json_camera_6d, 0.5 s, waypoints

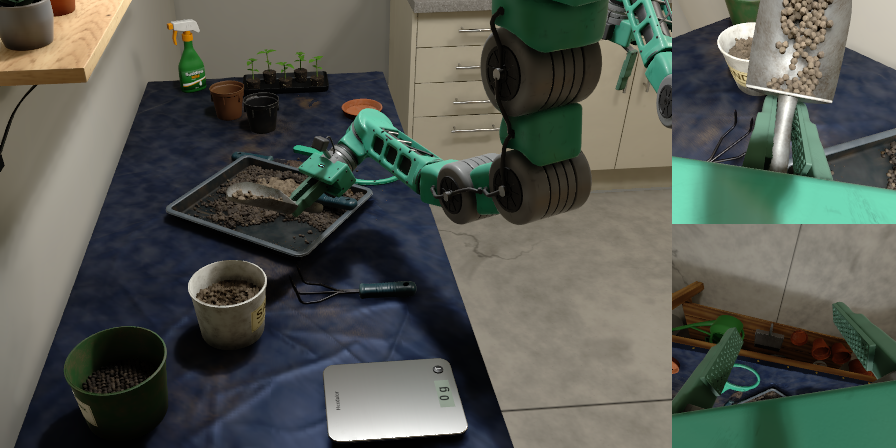R 610 -343 1709, -8 83 55, 54 50 -67, 104. L -95 -22 1449, -68 68 -27, -59 -29 75, 17. Base. Camera 913, -2 -84 -54
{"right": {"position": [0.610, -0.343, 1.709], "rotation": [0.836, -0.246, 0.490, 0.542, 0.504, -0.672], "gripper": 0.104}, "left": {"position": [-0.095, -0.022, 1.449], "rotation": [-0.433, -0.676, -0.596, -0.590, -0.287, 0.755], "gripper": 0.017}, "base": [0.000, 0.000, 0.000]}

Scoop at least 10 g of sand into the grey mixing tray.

{"right": {"position": [0.610, -0.343, 1.709], "rotation": [0.836, -0.246, 0.490, 0.542, 0.505, -0.672], "gripper": 0.104}, "left": {"position": [-0.070, -0.055, 1.494], "rotation": [-0.497, -0.751, -0.434, -0.211, -0.381, 0.900], "gripper": 0.000}, "base": [0.000, 0.000, 0.000]}
